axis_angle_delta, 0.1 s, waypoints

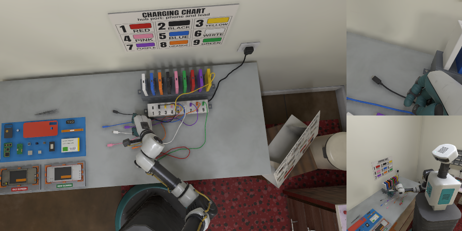R 450 -356 875, 32 33 -89, 75 -66 3, 7, tips 18 31 106, 18 63 107, 7 43 75, -10 40 66, -21 39 59. Base. Camera 197 -388 2091, 13 -11 -99, -70 -71 -1

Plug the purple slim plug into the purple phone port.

position: 0.6 0.5 -1.3; rotation: 0.67 -0.74 -0.09 0.4; gripper: 0.7; thumb: 0.0 0.0 0.0; index: 0.0 0.0 0.0; middle: 0.0 0.1 0.0; ring: 0.0 -0.1 0.0; little: 0.0 -0.1 0.1
base: 0.0 0.0 0.0
